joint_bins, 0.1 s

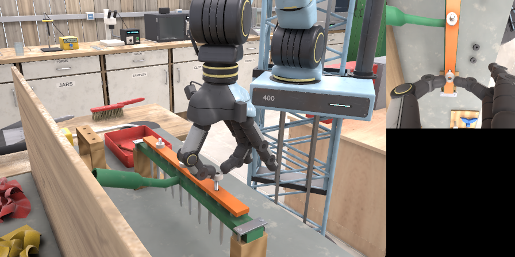R joints 12 27 9 111 -6 43 -145, 665 -45 184, 0 0 -100, -82 57 0, 14, tips 0 -21 159, 30 95 177, 0 16 160, -30 108 170. Torso joints 523. Camera 1210 144 495, -85 -38 -36, -40 92 -1

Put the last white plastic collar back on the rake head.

128 129 128 128 128 127 128 0 128 128 128 128 128 128 128 128 128 128 128 128 128
